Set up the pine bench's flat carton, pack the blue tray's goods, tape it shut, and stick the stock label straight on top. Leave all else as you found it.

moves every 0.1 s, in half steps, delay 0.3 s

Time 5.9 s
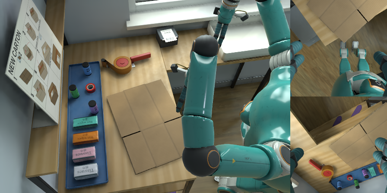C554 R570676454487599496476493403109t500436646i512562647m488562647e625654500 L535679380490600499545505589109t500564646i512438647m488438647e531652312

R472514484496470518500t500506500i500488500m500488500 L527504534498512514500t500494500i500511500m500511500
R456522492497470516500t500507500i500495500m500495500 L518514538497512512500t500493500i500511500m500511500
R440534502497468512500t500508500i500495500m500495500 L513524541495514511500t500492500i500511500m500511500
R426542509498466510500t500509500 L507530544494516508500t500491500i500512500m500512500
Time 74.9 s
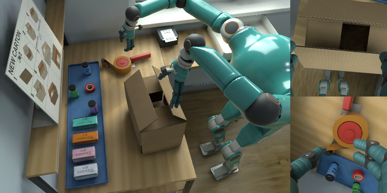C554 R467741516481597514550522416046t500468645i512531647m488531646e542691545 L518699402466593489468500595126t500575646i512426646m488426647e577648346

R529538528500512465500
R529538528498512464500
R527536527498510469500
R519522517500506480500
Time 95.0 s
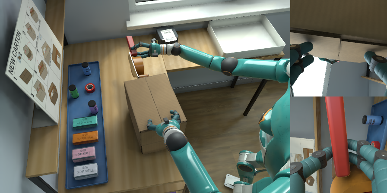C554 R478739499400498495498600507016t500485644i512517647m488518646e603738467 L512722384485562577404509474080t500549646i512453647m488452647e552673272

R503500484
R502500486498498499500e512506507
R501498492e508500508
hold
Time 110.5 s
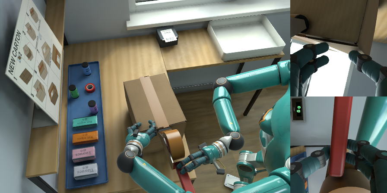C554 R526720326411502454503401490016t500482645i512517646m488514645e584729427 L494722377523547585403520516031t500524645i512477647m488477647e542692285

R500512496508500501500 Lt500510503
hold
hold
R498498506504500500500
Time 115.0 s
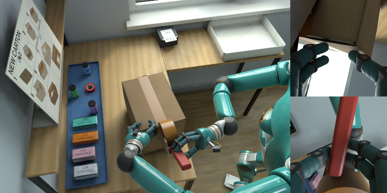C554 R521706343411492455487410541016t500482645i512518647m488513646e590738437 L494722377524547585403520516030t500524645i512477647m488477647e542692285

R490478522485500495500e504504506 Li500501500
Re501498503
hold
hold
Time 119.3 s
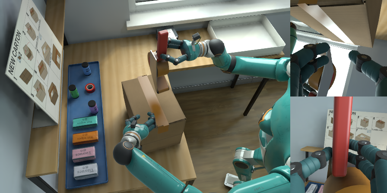C554 R510663419407480470473486595016t500484644i512518647m488516646e598733468 L493707376524549584404522515030t500524645i512477647m488477647e542685287

B531472541
B534469546
B536468548
B537468549
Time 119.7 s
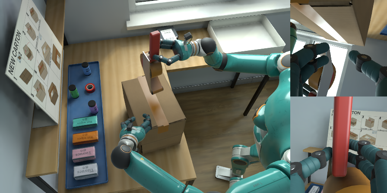C554 R500663418409480463465486593016t500484644i512518647m488516646e581733475 L487707373517549586403522506030t500524645i512477647m488477647e543685289

B538468549
B535469546
B532472542
B527476536
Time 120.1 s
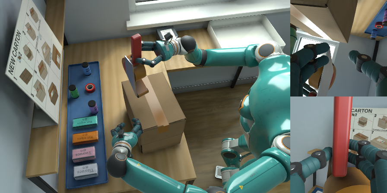C554 R483663413416480450451486586016t500484644i512518647m488516646e555733481 L476707367504549587403522492030t500524645i512478647m488477647e545685291

B521481529
B515487520
Rt500524488m500482492 B508492511
hold
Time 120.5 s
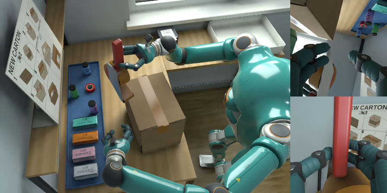C554 R469664407423480440441487580016t500484644i512518647m488516646e534733483 L468707361493549587404522480030t500524645i512478647m488477647e545685294

hold
hold
hold
hold
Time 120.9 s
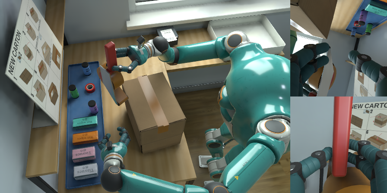C554 R466664405424480438439487578016t500484644i512518647m488516646e531733484 L466707359491549587405522478030t500524645i512478647m488477647e546685294

hold
hold
hold
hold
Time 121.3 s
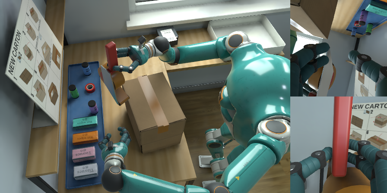C554 R466664405424480438439486578016t500484644i512518647m488516646e531733483 L467707359491549587405522478030t500524645i512478647m488477647e546685294

R497534531510502511500
R495568561520504524500
R492582577525504528500
R495580576527502529500
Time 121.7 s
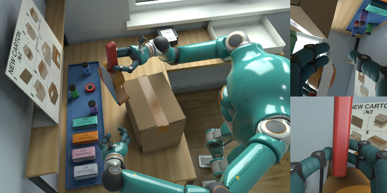C554 R466666407425480437440482578016t500484644i512518647m488515646e533735487 L467707359491549587405522478030t500524645i512478647m488477647e546685294

R496580575527502527500
R497578573526502526500
R498576575526500526500
R499574578526498525500
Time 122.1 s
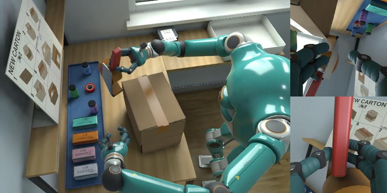C554 R465684424428477435448456573016t500484644i512518647m488515646e547740509 L467707359491549587405522478030t500524645i512478647m488477647e546685294

R502574581529498524500
R506572581529496524500
R508570582528494521500e543432551
R510568583529492519500
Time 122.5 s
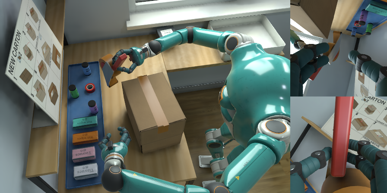C554 R465701441432477430458434562016t500483644i512518647m488515646e560729529 L467707359491549587405522478030t500524645i512478647m488477647e546685294

R511566579531492520500
R512566582531492520500
R513566580532490516500i500475489m500484494
R512566577533488514500
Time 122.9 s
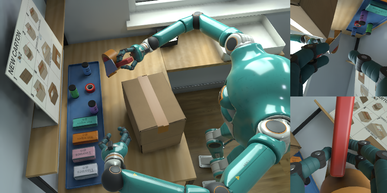C554 R467717459439484423467417544016t500483645i512518647m488515646e569716538 L467707359491549587405522478030t500524645i512478647m488477647e546685294

R512564568534486513500
R512564562535486511500
R514562558535486509500
R514560554536484507500
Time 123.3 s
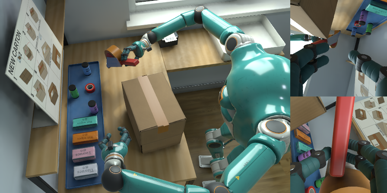C554 R470732475447497415473406520016t500483645i512518647m488514646e571711540 L467707359491549587405522478030t500524645i512478647m488477647e546685294

R512558549535484504500
R511558544535486504500
R512560542535486504500
R508562541533484504500
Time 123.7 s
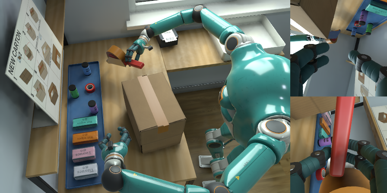C554 R473747487457518411476403492016t500483645i512518646m488514646e568710539 L467707359491549587405522478030t500524645i512478647m488477647e546685294

R500570526523488501500
R493572512515494500500
R492560508514492497500
R495542511517486496500
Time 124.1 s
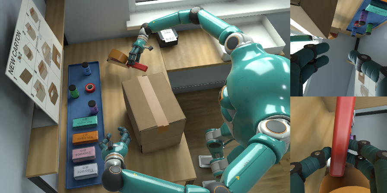C554 R475761495466536413479407469016t500483645i512518646m488514646e564713536 L467707359491549587405522478030t500524645i512478647m488477647e546685294

R499522517523482493500
R506506520524480489500
R509496524525478487500
R509498524528476486500
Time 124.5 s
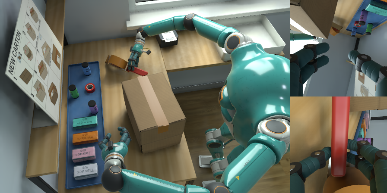C554 R474772497474546415480411458016t500483645i512517646m488515646e558717532 L467707359491549587405522478030t500524645i512478647m488477647e546685294

R507498523527476488500
R507498523527476488500
R507500523528476490500
R507500523529476493500m500483492
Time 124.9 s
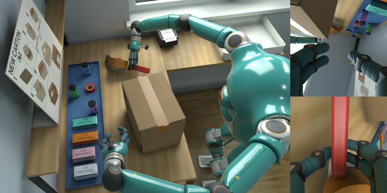C554 R477772503493564423481424438016t500483645i512517646m488515646e550714526 L467707359491549587405522478030t500524645i512478647m488477647e546685294

R507500525528476495500
R505502524528478495500
R505502524528478495500
R507502525528476497500
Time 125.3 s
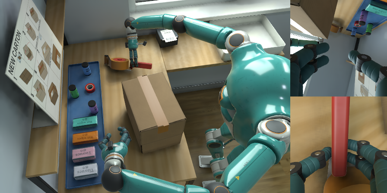C554 R479773509512580441491442419016t500483644i512517647m488515646e540709517 L467707359491549587405522478030t500524645i512478647m488477647e546685294

R504504526529476499500
R504506526529476499500
R504506526528476501500
R502506525529478504500
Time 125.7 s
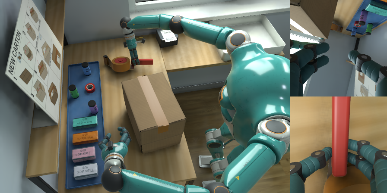C554 R480774515522590463505461408016t500483644i512517647m488515646e537706514 L467707359491549587405522478030t500524645i512478647m488477647e546685294

R501506527529478504500
R501506527527476503500
R501506529528476506500
R501506527526478505500
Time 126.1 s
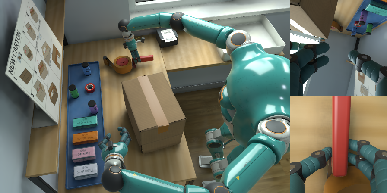C554 R481776521525596488522483404016t500484644i512518647m488516646e538702515 L467707359491549587405522478030t500524645i512478647m488477647e546685294

R502504516516486503500
Rt500524489m500482492
R500500500
hold
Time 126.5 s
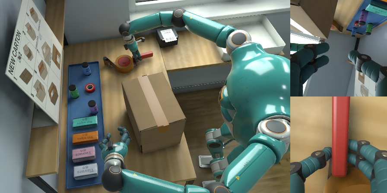C554 R481777527522597509537500407016t500484644i512518647m488516646e539699518 L467707359491549587405522478030t500524645i512478647m488477647e546685294

Rt500519492i500481492m500486494
Rt500507498i500493498m500495499
Rt500499500i500501500m500501500
R500500500t500498499i500502500m500502500
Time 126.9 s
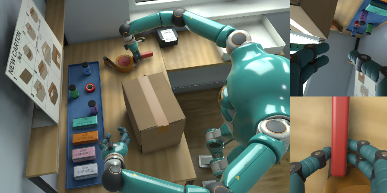C554 R481777527522597510537501407016t500483645i512517647m488515646e539699518 L467707359491549587405522478030t500524645i512478647m488477647e546685294

Rt500498499i500504500m500504500
Rt500497499i500504500m500504500
Rt500489500i500510499m500511500
Rt500491501i500508500
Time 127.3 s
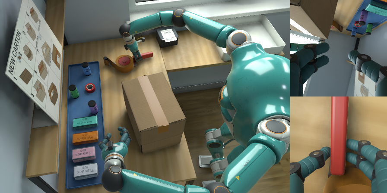C554 R481777527522597510537501407021t500480645i512519647m488517646e539699518 L467707359491549587405522478030t500524645i512478647m488477647e546685294

hold
hold
Ri500501500
hold
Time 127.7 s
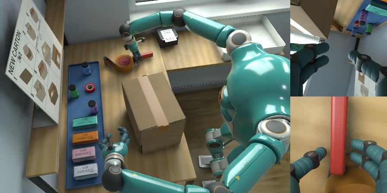C554 R481777527522597510537501407040t500471645i512528647m488527646e539699518 L467707359491549587405522478030t500524645i512478647m488477647e546685294

hold
R507456503
R514414504
R517394507e523438523
R515406505
R509440504
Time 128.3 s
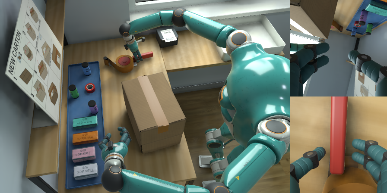C554 R482771527522597510537501407041t500471645i512529647m488529646e542694521 L466707359491549587405522478030t500524645i512478647m488477647e546685294

R504480502
hold
hold
hold
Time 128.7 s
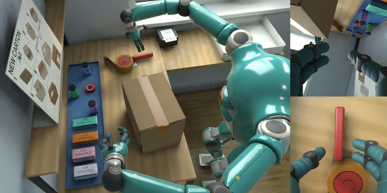C554 R484755528522597510537501407041t500471645i512529647m488529646e545686523 L467707359491549587405522478030t500524645i512478647m488477647e546685294

B498496503
B496489509
B493481515
R500502504 B491474520
B489470523
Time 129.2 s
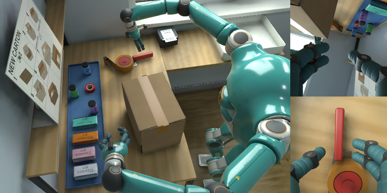C554 R484754528522597510538501407041t500471645i512529647m488529646e545687524 L467707358490548587405522477030t500524645i512478647m488477647e548685295

B488469525
B489469525
B490471523
B491476520
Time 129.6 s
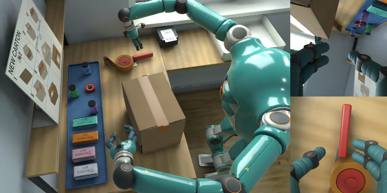C554 R481755531522597511542501409041t500471645i512529647m488529646e542687529 L473707361486549586406522472030t500524645i512478647m488477647e556685301

B493482515
B496490508
hold
hold
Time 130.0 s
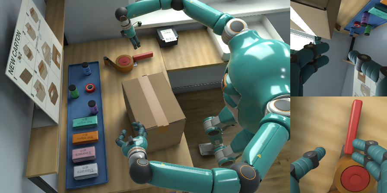C554 R476755533521597512549500413041t500471645i512529647m488529646e537687536 L481707364480549585409522465030t500524645i512478647m488477647e568685309

hold
hold
hold
hold
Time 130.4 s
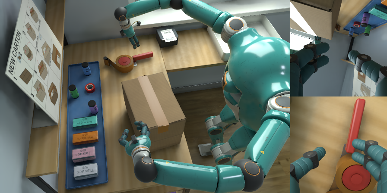C554 R475755534521597513550501413041t500471645i512529647m488529646e537687537 L483707364478549585409522464030t500524645i512478647m488477647e570685311

hold
R508500471487508494500t500502500i500497500m500498500 L511506500507496488500
R518500443476518490500t500505500i500494500m500496500 L523510501515494476500
R521502431472522490500m500496500 L529512499517494470500
